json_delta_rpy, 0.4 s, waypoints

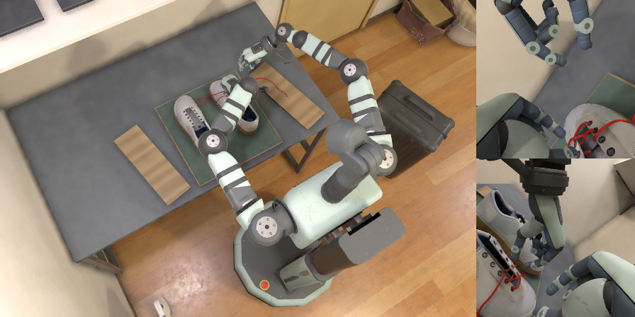R 636 -87 925, 2 30 -95, 19 93 30, 8, tips 13 24 105, 13 54 105, 6 36 63, -8 34 56. L 606 -1 885, 10 7 -99, -99 3 -10, 6, tips 13 -26 105, 13 -52 105, 5 -37 62, -8 -34 55. Base. Camera -35 455 2260, 26 -23 -94, -52 -85 6

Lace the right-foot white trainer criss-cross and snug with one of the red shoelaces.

{"right": {"position": {"x": 0.0, "y": -0.6, "z": 0.1}, "thumb": {"thumb_x": 0.1, "thumb_y": 0.0, "thumb_z": 0.0}, "index": {"index_x": -0.1, "index_y": 0.2, "index_z": 0.0}, "middle": {"middle_x": 0.2, "middle_y": 0.0, "middle_z": -0.6}, "ring": {"ring_x": 0.0, "ring_y": 0.0, "ring_z": 0.1}}, "left": {"position": {"x": -2.8, "y": -7.7, "z": -5.1}, "rotation": {"roll": 5.0, "pitch": 1.0, "yaw": 5.4}, "grip": 0.08, "index": {"index_x": -0.5, "index_y": -0.9, "index_z": 0.4}, "middle": {"middle_x": 0.0, "middle_y": 0.0, "middle_z": -0.7}, "ring": {"ring_x": 0.0, "ring_y": -0.1, "ring_z": 0.4}}, "base": {"forward": -0.1, "left": 0.0, "turn_left": 0.0}}
